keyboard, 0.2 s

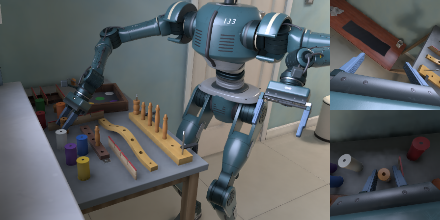R -360 549 1059, -51 74 -44, -66 0 75, 42. L 326 381 778, -35 78 -53, -83 1 56, 110. Base. Camera 586, 2 41 91, 100 -5 0

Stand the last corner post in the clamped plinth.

R> f1
